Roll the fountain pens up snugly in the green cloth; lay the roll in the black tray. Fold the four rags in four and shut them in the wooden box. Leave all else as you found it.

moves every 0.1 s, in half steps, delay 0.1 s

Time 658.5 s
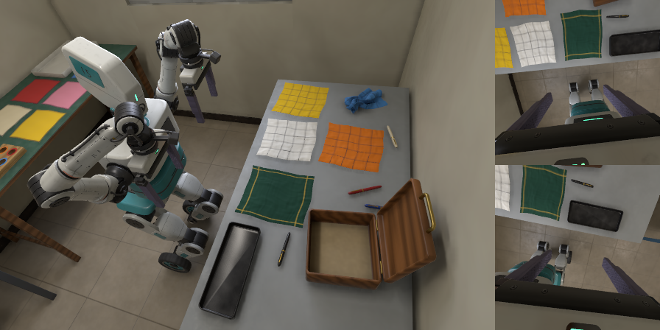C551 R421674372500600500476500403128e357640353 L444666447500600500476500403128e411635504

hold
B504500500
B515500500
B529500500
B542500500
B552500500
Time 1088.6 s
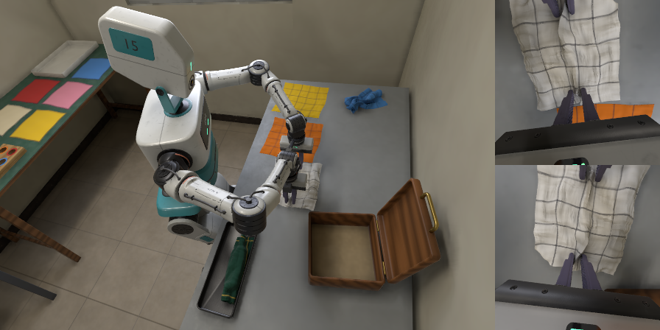C551 R509766408500600500597500475018e481673343 L520766451501600500403501525019e488685518

R500506498500500500493 L500504500500500502493
hold
L500504500500500500500
hold
hold
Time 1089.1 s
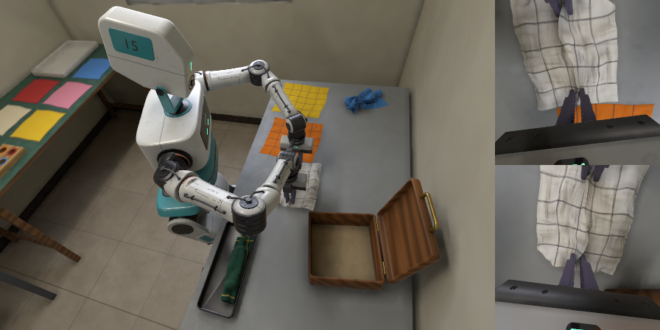C551 R509766408500600500597500475012e481673343 L520766451500600500403500525012e488685518

hold
R498506500500502500496 L500504500500500500495
hold
R498506498500500500497
hold
R500506498500500502505
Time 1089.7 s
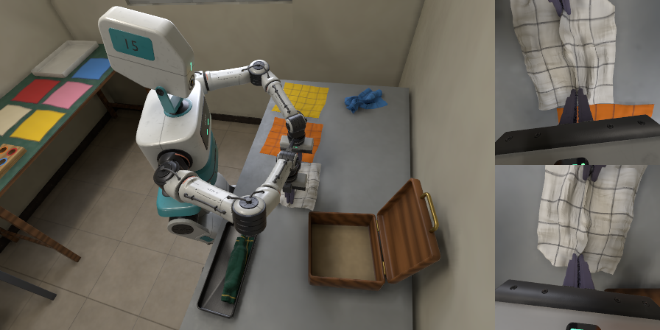C551 R509766408500600500597500475002e481673343 L520766451501600500403501525005e488685518

R500506498500500502495 L500504500500500502495
hold
L500504500500500500500
hold
hold
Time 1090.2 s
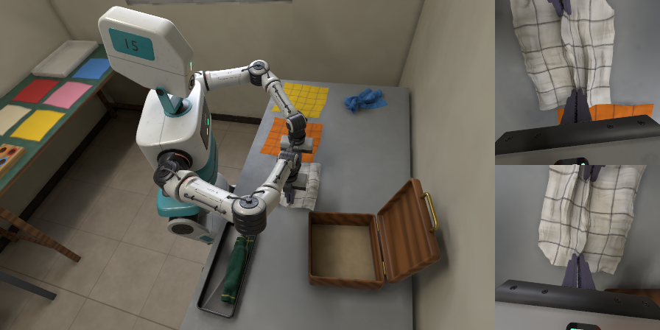C551 R509766408500600500597500475002e482673343 L520766451500600500403500525002e488685518

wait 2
R498500500 L500500502
R498496500 L500496502
R500490500 L500490500
R500486500 L500486500
R498484500 L498482500
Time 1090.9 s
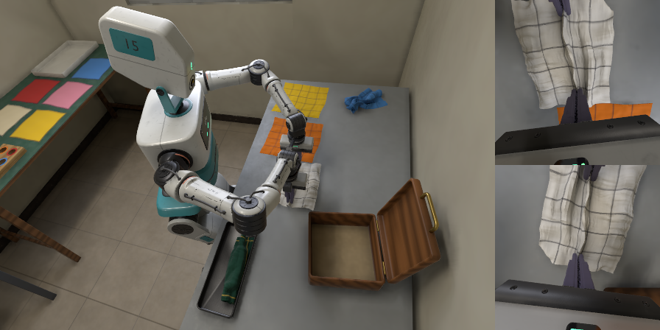C551 R509765408500600500597500475002e481672343 L520765451500600500403500525002e488684518

R498480500 L498480500
R498478502 L498478502
R498476502 L496478501
R496474501e496484499 L496476501
R496474501e494478499 L496472501
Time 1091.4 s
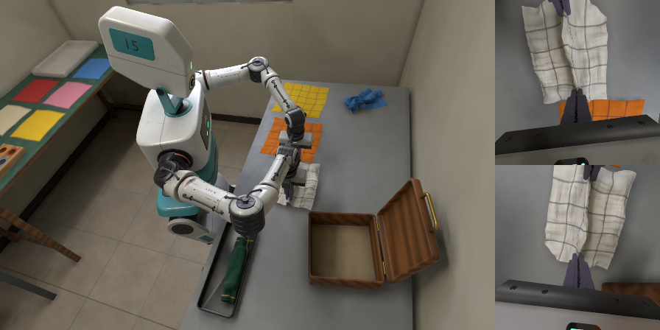C551 R509759408500600500597500475002e480670342 L520759451500600500403500525002e488682519

R493472503e494480499 L494470501
R491470502e495486497 L491472502
R489468502 L489470502
R489468504 L489466502
R485464503 L485464503502500502500
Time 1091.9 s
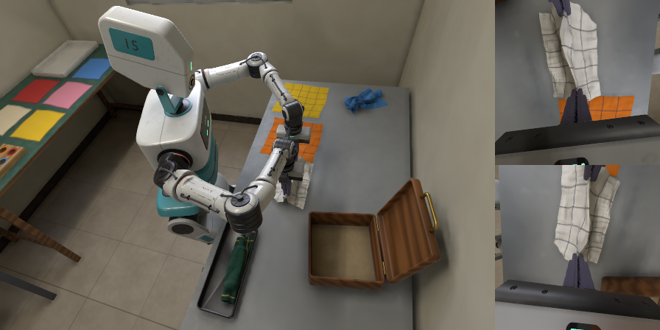C551 R506750409500600500597500475002e479665342 L517750452500600500403501525002e487677521

R481462504500500502500 L480462506e497476505
R476460505502500502500 L476460507502500502500e493470513
R472460506501500504500 L472460506501500504500
R468464506 L468464506
R468466507501500504500 L468466506501500504500
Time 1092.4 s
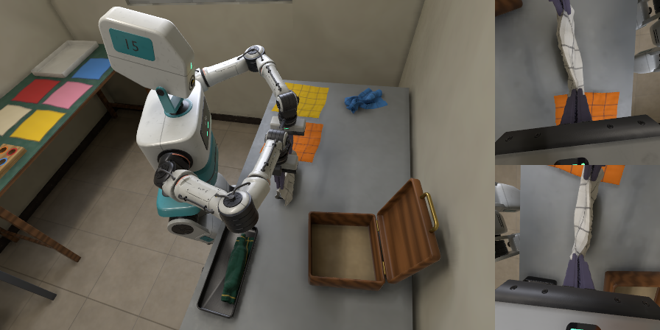C551 R500740410498600500597502475002e476661340 L511740453498600500403498525002e486671523

R466470507 L466470507
R468476507501500504500e492482498 L466476507501500504500
R466482507 L466482507
R463488509501500504500 L463488509501500504500
R461492508 L461492508
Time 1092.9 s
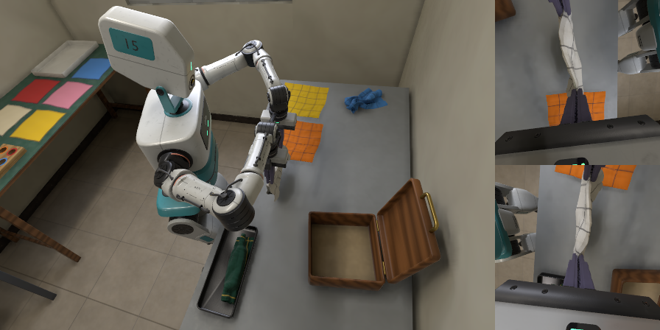C551 R491733412495600501597505475002e474657339 L502733455496600501403496525002e484667526

R460492508 L460492508501500504500
R455492509501500504500 L455492509
R453494510 L453494510
R455496511501500504500 L455496509501500504500e493488513
R455496509501500504500 L457496509e494490509
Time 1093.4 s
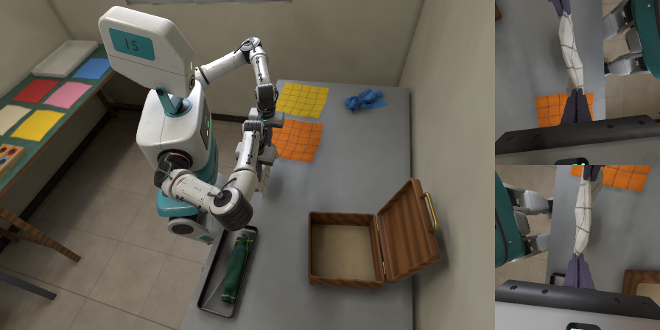C551 R478731414493600502597507475002e473655339 L490731457494600502403493525002e483666530

R460500508501500504500 L460500508501500506500
R463506509501500506500e501494504 L461504508501500506500
R474518507502500509500e503502503 L472518504502500509500
R487530501502500509500 L487530501502500509500
R509536496502500509500 L509536496502500509500
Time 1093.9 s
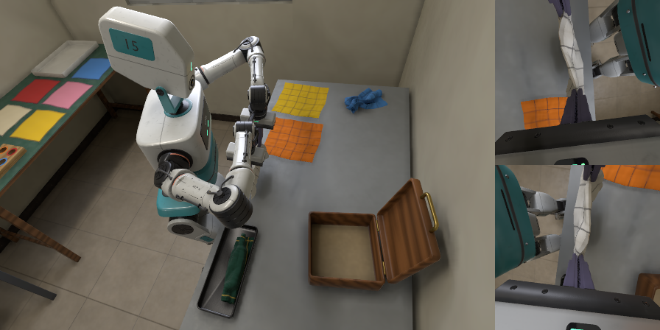C551 R469733416488599503596513475002e473654340 L480733459488599503404487525002e482666532

R526534493502500509500 L526536493502500509500
R533530491502500509500 L533532491502500509500
R533528489503500507500 L535528491503500507500
R535526489503500505500 L535524491503500505500
R537522489503500505500 L537522489501500504500
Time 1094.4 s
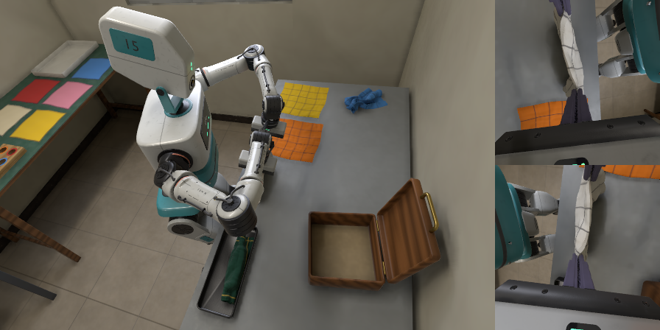C551 R476742414480598505595521476002e475662338 L488742457480598505405479524002e485673528

R537522489501500506500 L537522489501500506500
R535524491501500506500 L537524491503500507500
R535524491501500506500 L535524491503500505500
R535524489501500504500e507510506 L535524489501500504500e506510473
R535524491503500505500 L533526491501500504500
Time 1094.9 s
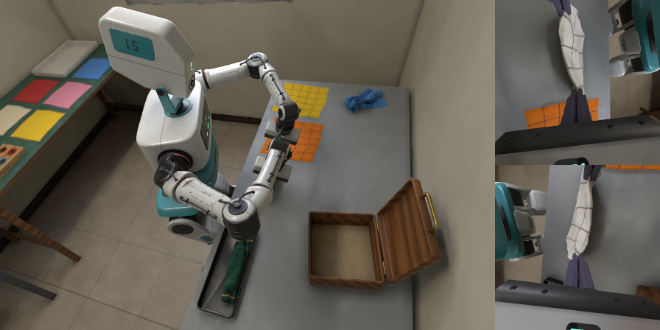C551 R486748411473596506593527476002e477668338 L498748454474596507407473524002e487678520

R532524493503500505500 L533526491501500504500
R530524492501500504500 L533524491501500504500
R530524492501500504500 L530522492501500504500
R528522492501500504500 L528520494501500504500
R526520493 L526520493
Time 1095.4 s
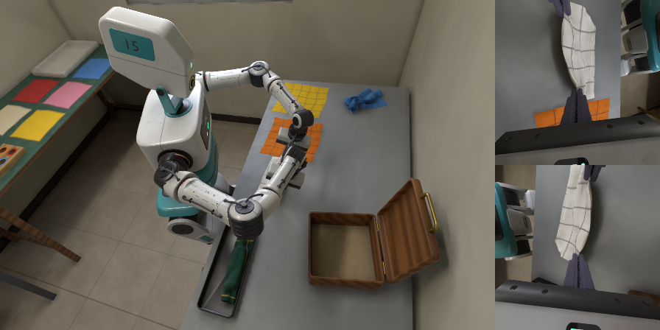C551 R495755409469595508592533476002e479672340 L506755452469595508408468524002e489682512

R524518493500500502500 L524520493502500502500
R522516492501500504500 L522518494502500502500
R520516494 L520516494502500502500
R517516495 L518514494500500502500
R517512495500500500500 L515512495500500502500
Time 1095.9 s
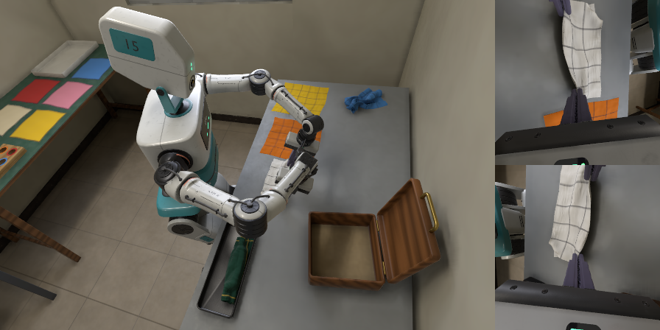C551 R501760407466594509591535477002e482676343 L513760451466594509409465523002e489686503

R515512497500500502500 L515512497
R513510497 L513512497
R511508496 L511510496502500502500
R509508498502500502500 L509506498
R506506499 L507506497
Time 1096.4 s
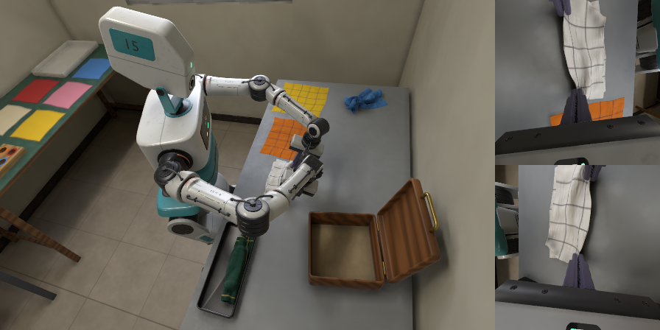C551 R505763406465593509590536477002e483678345 L516763450464593509410463523002e488689497

R504502501e505496507
R502500500
hold
hold
R498500500500500500510 L500500500500500500510
hold
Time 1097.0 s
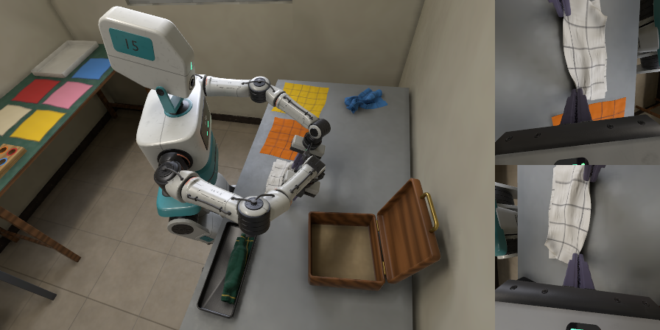C551 R506763406464593509590537477002e484678346 L517763449465593509410463523002e488689495

L500498500
hold
hold
hold
hold
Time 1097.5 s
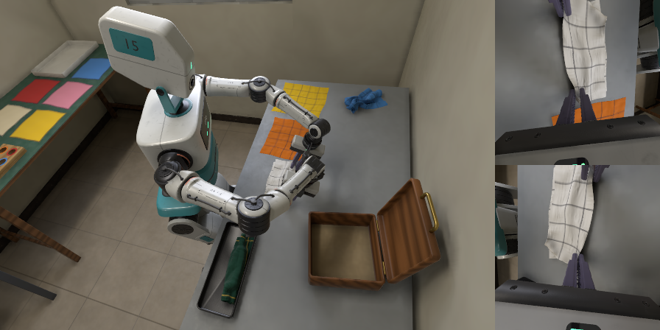C551 R506763406464593509590537477012e483678346 L517763449465593509410463523012e488689496

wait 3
R500500500500500500508 L500500500500500500508
hold
R498498500500500500516 L496498501500500500516
R494496501 L494496501
R493494503 L493494503
R495490503 L496490501
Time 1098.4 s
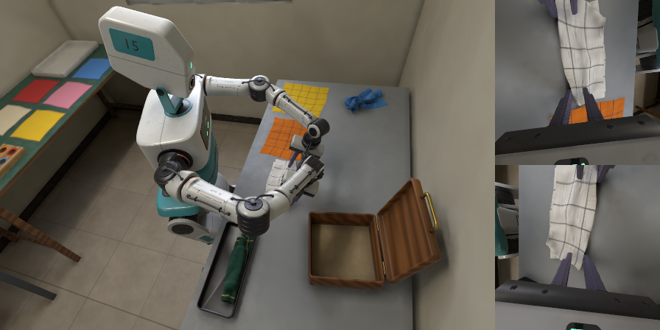C551 R505763406464593509590537477028e483677345 L516763450465593509410463523028e488689496

R498486500 L500486500
R504478499 L504478499
R511470498 L509470498
R509468498498504498500 L506472499
R504472499499506496505 L504478499498500498504
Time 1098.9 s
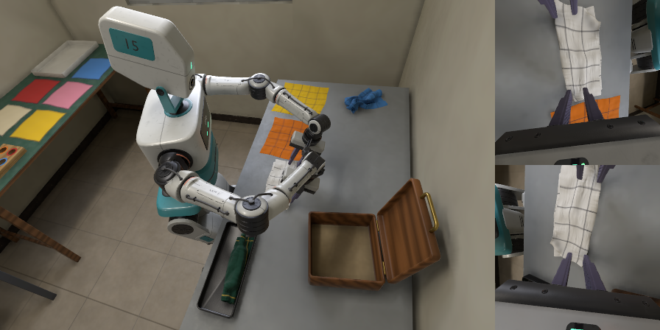C551 R506757406464593509590537477028e483675345 L517757449465593509410463523028e488686497

R502468500497510493500e497492495 L502476500497500493500e503476517
R502462500496514491509e486472487 L502472500498500491507
R502468500496518491500e486468489 L502468500498500491500
R502478500495520493509e486476489 L502468500498500491500
R502486502495524497500 L505468507498500491500
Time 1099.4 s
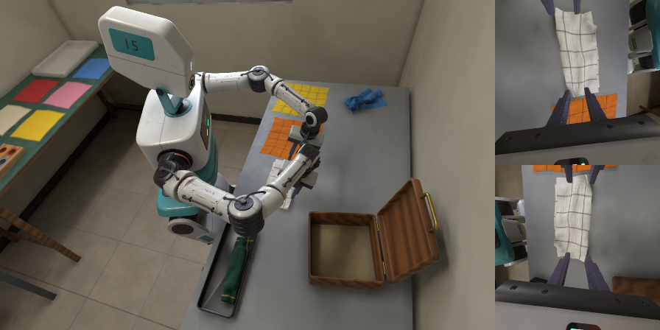C551 R506748407473596510589529464040e480670342 L517749449471595507408470524035e489681501

R502488502494528499503 L504470519498500491504
R501488504495528497500 L505472534496500491500
R501488506495528497504 L505474546496500491500
R500490508495528497500 L504474558498500489500e491474570
R500490508495528497503 L504478566498500489503e486476577
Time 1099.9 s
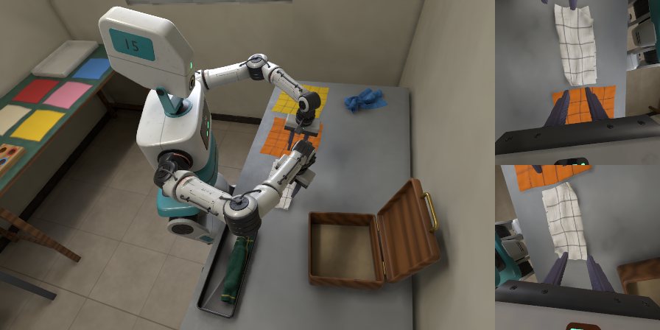C551 R507745408479597512577524441047e478666340 L518741458480598505405480525039e488675514

R498492508495528497500 L505480573498500491500e481482578
R498492510494528499503 L507484575498500491500
R498492512494528499500 L507488571498500491500
R499494512495528497504 L506490569498500491500
R499494514495528497500 L505494564498500491500
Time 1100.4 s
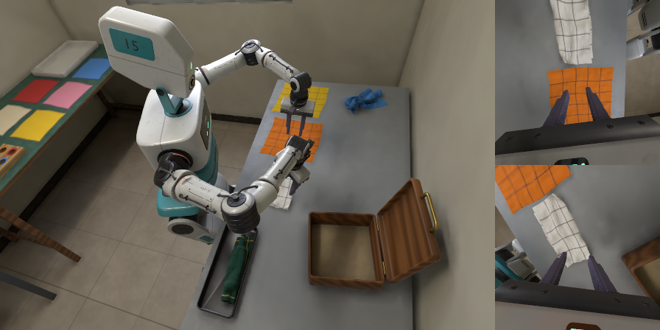C551 R506743410484598511558518421058e477663340 L520737478490599502404490525042e482671535

R497494516497528497503 L502496560499500494503
R497496516495528497500e500478510 L502496558499500496500
R499496516495528497503 L502496558
R496494518494528499500 L503498562498500498500e473494539
R496496520495528497504 L504498560501500496500
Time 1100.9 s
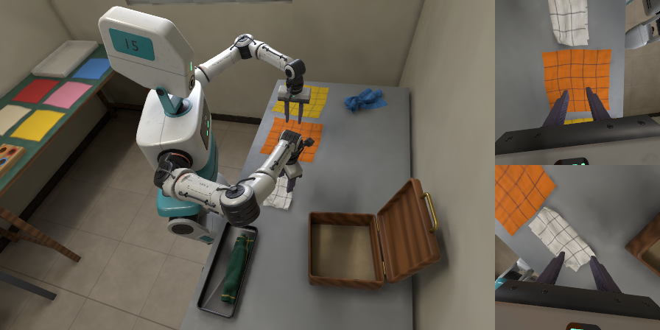C551 R506741415490599509535512407063e477658343 L520736494495600501403495525045e475671549

R496496520495528497500 L502496558501500496500
R495498522495528497503 L501498555498500498500
R497498522495528497500 L501500551498500498500
R495498523495528497504 L501500545500500498500
R495498523496528499500 L500500537500500498500
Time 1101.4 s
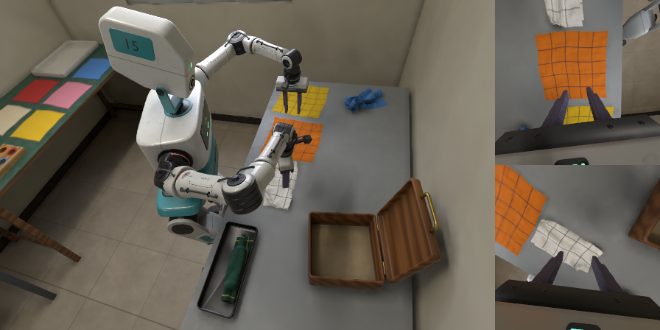C551 R504740421496600506509506401075e479654349 L520735510499600500403499525045e466672559

R495500523496528499500 L502500531500500498500
R495500525495526497500e507478532 L501500525
R493498523495524497504 L500500518500500498500
R493498521497520497500
R496500518497518497500
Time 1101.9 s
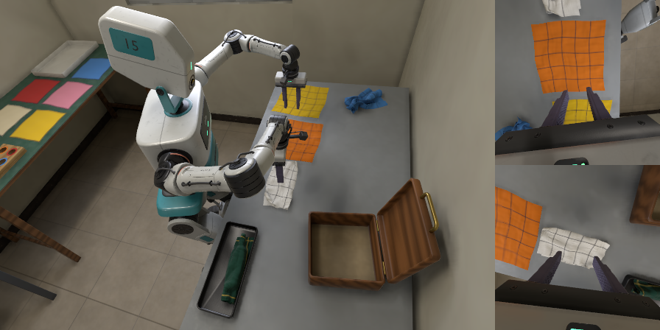C551 R503740427499600502484501401078e481650357 L520735517500600500403500525045e462672564

R497500514498514500500
R498500510498508500500 L500500500
R499500504500504500500
hold
hold
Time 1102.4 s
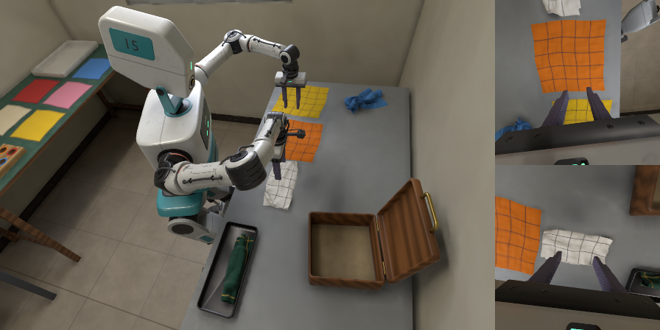C551 R502740430500600500475500403078e482648362 L520735517500600500403500525045e462672564

hold
R499520504
R498544508500502500500
R498562512
R496566511e519524527
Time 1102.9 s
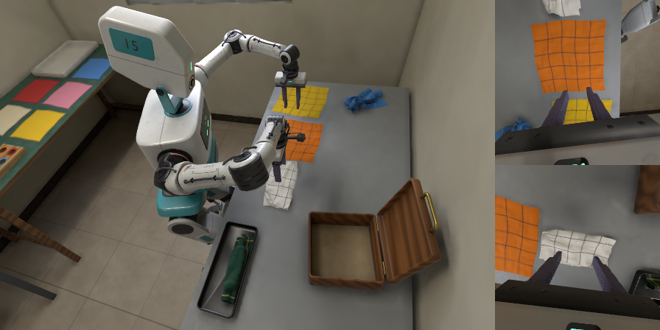C551 R502747431500600500474500403078e484650363 L520735517500600500403500525045e462672564

R496562509500502500500
R498552508
R499540504
R500530502
R500524500
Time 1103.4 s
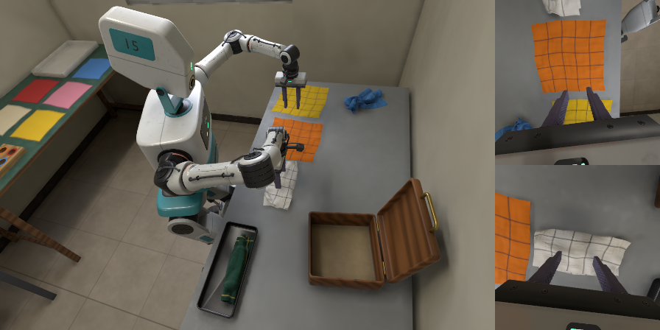C551 R501761433500600500473500404078e488657368 L520735517500600500403500525045e462672564

R500522500
R500518500
R500514500
R500510500
hold
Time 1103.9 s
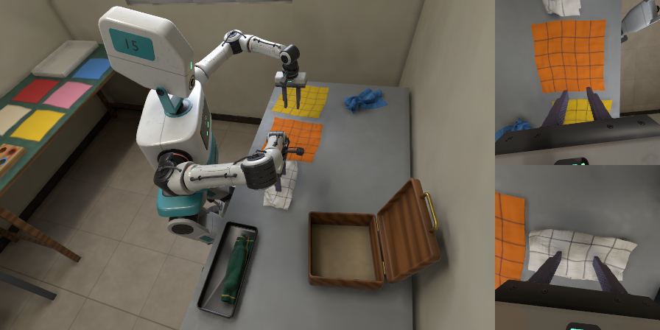C551 R501766433500600500473500404078e490660369 L520735517500600500403500525045e462672564

R500504500500500500492
hold
hold
hold
R500504500500500500490
hold
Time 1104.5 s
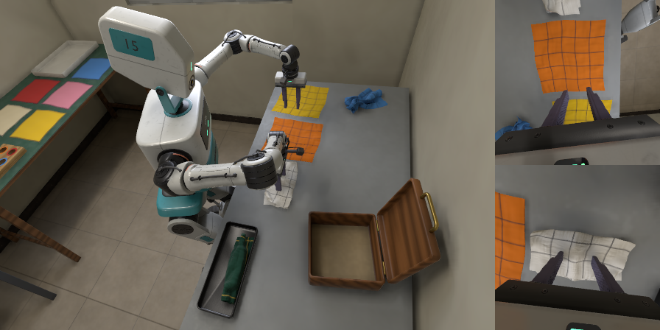C551 R501766433500600500473500404071e490660369 L520735517500600500403500525045e462672564

hold
hold
R500504500500500500490
hold
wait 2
R498504498500500500491
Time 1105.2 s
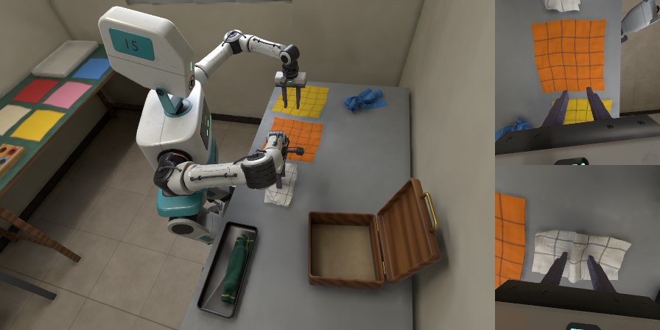C551 R501766433500600500473500404051e490660369 L520735517500600500403500525045e462672564

hold
hold
R498504500500500500490
hold
hold
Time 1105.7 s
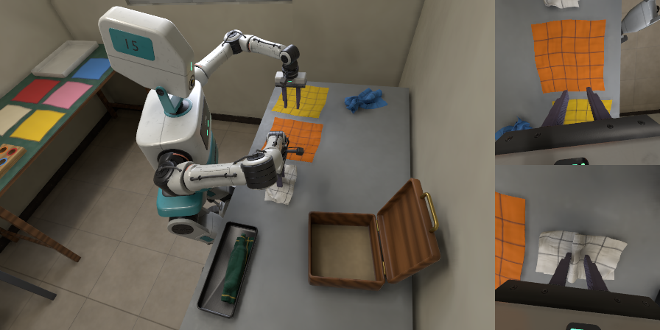C551 R501766433500600500473500404032e490660369 L520735517500600500403500525045e462672564

hold
R500504500500500502491
hold
R498504500500500500500
hold
R500504498500500500490
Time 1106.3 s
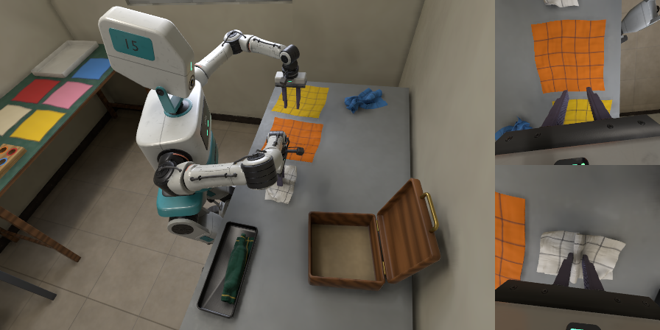C551 R501766433500600500473500404023e490660369 L520735517500600500403500525045e462672564

hold
hold
hold
R498504500500500500492
hold
hold
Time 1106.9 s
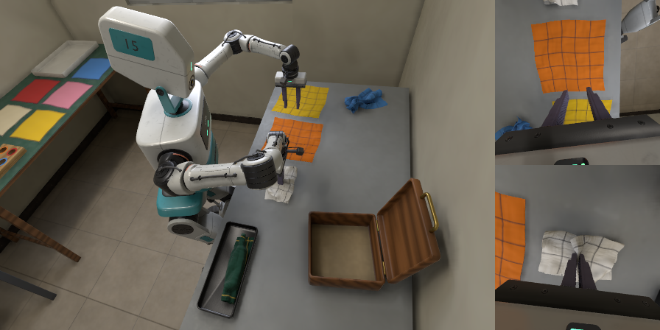C551 R501766433500600500473500404005e490660369 L520735517500600500403500525045e462672564

hold
R498504498500500502495
hold
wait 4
R500498500
R500490500e497488503
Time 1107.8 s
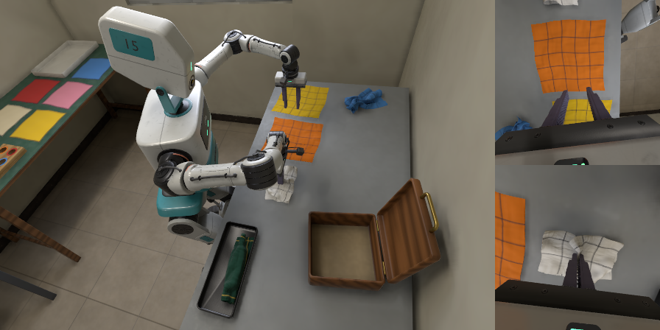C551 R501766433500600500473500404003e490660369 L520735517500600500403500525045e462672564

R500480500
R498472500
R498468500
R500468500
R500468500
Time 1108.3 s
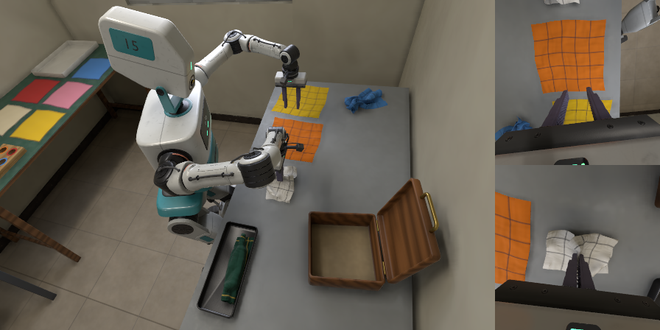C551 R501759433500600500473500404003e488657368 L520735517500600500403500525045e462672564

R500470500
R500476500
R500484500
R502490500
hold
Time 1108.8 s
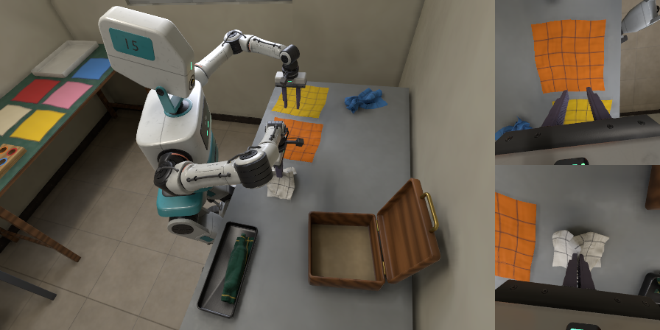C551 R501753433500600500473500404003e486654366 L520735517500600500403500525045e462672564

hold
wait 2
R500496500
R500490500
R502482498
R502480498
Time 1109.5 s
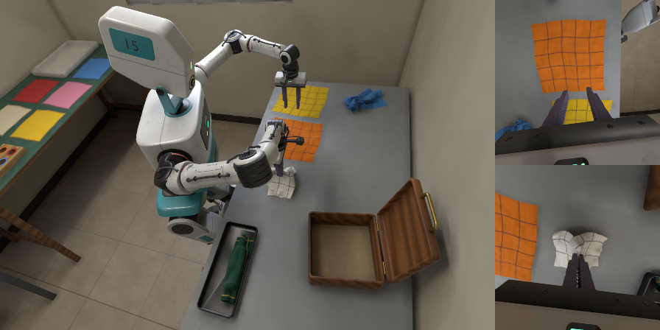C551 R501751433500600500473500404003e486653366 L520735517500600500403500525045e462672564

R504476499
R505472497e491482496
R505468495
R507466495
R509462494
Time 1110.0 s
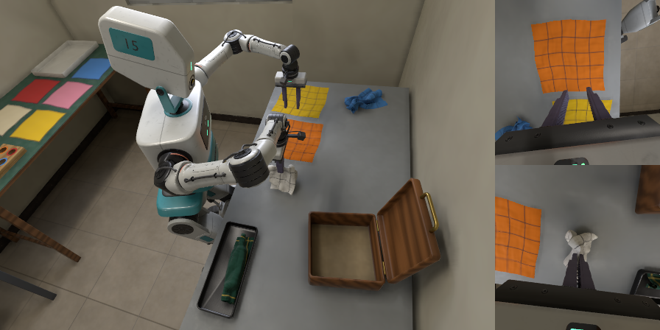C551 R502743432500600500473500404003e484649365 L520735517500600500403500525045e462672564

R512462492
R514464493
R516466491
R519468486
R522470484500498500500
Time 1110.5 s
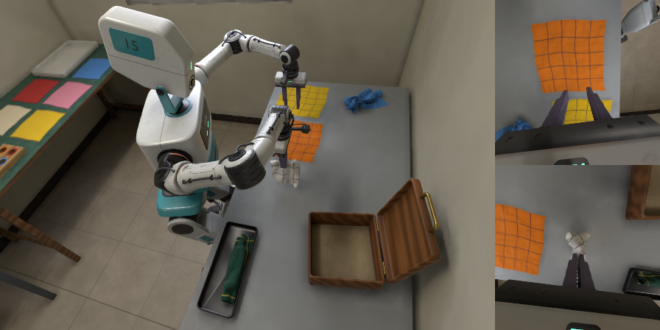C551 R506733430500600500473500404003e482647362 L520735517500600500403500525045e462672564

R525472481500496500500
R527474477498496500500
R531474472e490494488
R533474468500496500500e489494485
R536476467
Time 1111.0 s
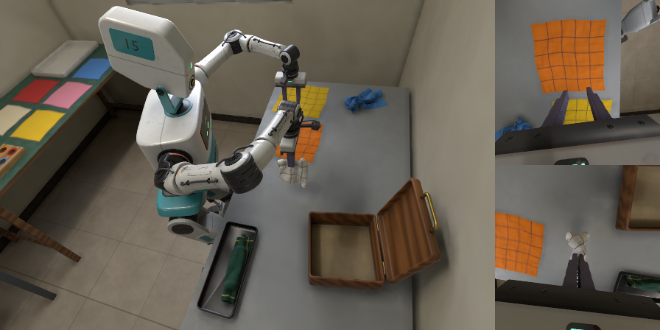C551 R514726424500600500476500403003e480646358 L520735517500600500403500525045e462672564

R536478465500496498500
R536480465
R538480463498498500500
R537484461498496500500
R537488461
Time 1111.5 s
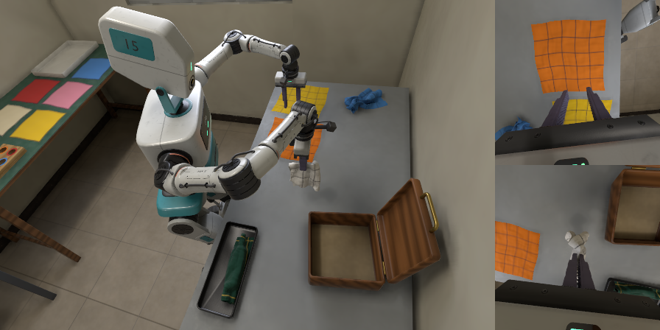C551 R524720414500600500479500402003e479647355 L520735517500600500403500525045e462672564

R537490459500496500500 L500500500
R535492460
R533496462498498500500e499502496
R530498463498496500500e500502498
R530498463e501506496
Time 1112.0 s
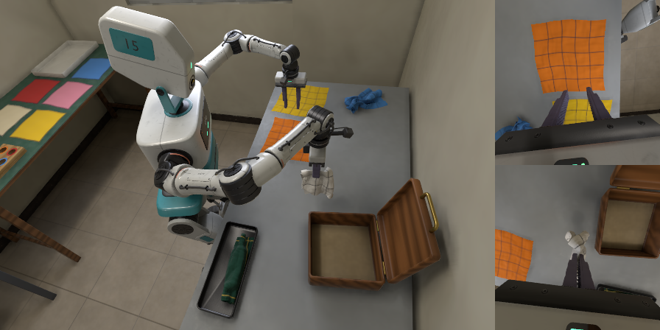C551 R534718403500600500482500402003e479649352 L521735517500600500403500525045e462672564

R529500461500498500500e499508494
R529500461
R527500461500498498500
R527500459
R525500458498498500500
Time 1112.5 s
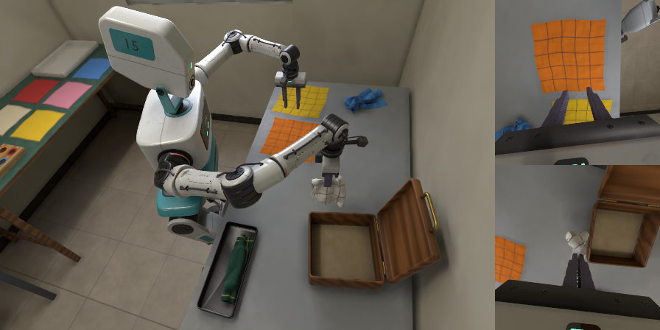C551 R542718393500600501485501401003e479651351 L520735517500600500403500525045e462672564

R525502460498496500500
R522500464
R519500467
R517500469500498500500
R516500473
